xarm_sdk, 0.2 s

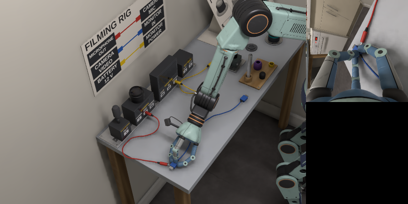R 496 416 23, 32 75 -58, -24 -53 -82, 6, tips 0 -3 138, 15 2 144, -15 3 144. Base. Camera 233 1287 1309, 24 -64 -73, -96 -25 -9
arm.set_servo_cartesian([496.4, 416.0, 22.5, -125.1, 0.5, -23.4])
arm.set_gripper_position(38)
arm.move_thumb(0.0, -2.9, 138.4)
arm.move_index(15.0, 2.0, 144.1)
arm.move_middle(-15.4, 2.7, 143.7)
base.move(0.0, 0.0, 0.0)

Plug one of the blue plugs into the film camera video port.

arm.set_servo_cartesian([496.4, 416.0, 39.9, -125.2, 0.5, -23.4])
arm.set_gripper_position(87)
arm.move_thumb(0.0, 6.5, 132.3)
arm.move_index(-17.7, -10.0, 118.3)
arm.move_middle(17.5, -9.2, 119.5)
base.move(0.1, 0.0, 0.0)
